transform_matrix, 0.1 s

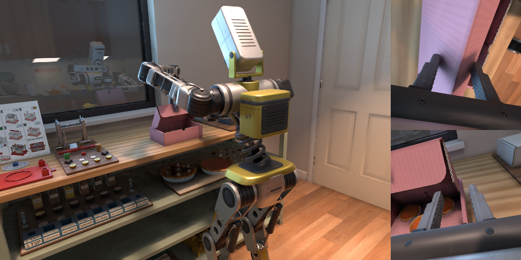R 470 -33 142, 98 9 -17, 9 -100 0, 40. L 529 105 182, 9 0 -100, -99 -9 -9, 49. Base. Camera -798 723 453, 84 -47 -27, -50 -86 -4
right matrix: 0.171 0.094 0.981 0.470 0.019 -0.996 0.092 -0.033 0.985 0.003 -0.172 0.142; gripper: 0.040
left matrix: 0.091 -0.992 0.086 0.529 -0.996 -0.091 0.000 0.105 0.008 -0.085 -0.996 0.182; gripper: 0.049
base: 0.000 0.000 0.000

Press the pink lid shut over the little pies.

right matrix: 0.380 0.127 0.916 0.479 0.101 -0.990 0.096 -0.060 0.919 0.056 -0.390 0.142; gripper: 0.042
left matrix: 0.100 -0.986 0.131 0.526 -0.995 -0.099 0.012 0.105 0.001 -0.131 -0.991 0.176
